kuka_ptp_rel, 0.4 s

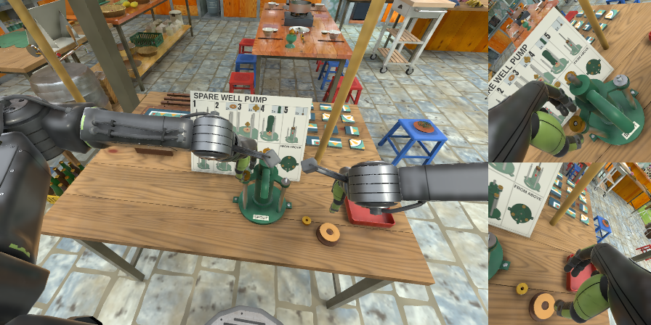R joints 105 46 -119 132 -130 82 -67, 421 -185 171, -1 0 -100, 94 -34 -1, 46, tips 15 16 124, 23 77 126, 6 77 125, -10 40 66, -21 39 60. L joints 91 36 -95 121 52 -74 76, 454 56 206, 1 0 -100, -96 27 -1, 35, tips 15 -22 125, 24 -72 126, 6 -73 125, -10 -40 66, -21 -39 60. Torso joints 442. Base. Camera 102 10 630, 67 9 -74, 14 -99 0

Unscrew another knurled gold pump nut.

R: PTP_REL {A1 0.43, A2 0.10, A3 0.23, A4 0.17, A5 0.53, A6 0.16, A7 -0.22}
R: GRIP(46.7)
L: PTP_REL {A1 0.04, A2 -0.50, A3 -1.55, A4 -0.25, A5 -0.98, A6 0.55, A7 1.12}
L: GRIP(21.3)
L: SET_thumb({thumb_x 0.1, thumb_y -5.5, thumb_z 0.1})
L: SET_index({index_x 0.0, index_y 9.6, index_z 0.1})
L: SET_middle({middle_x 0.0, middle_y 6.9, middle_z 0.0})
SET_torso({t1 -3.0})
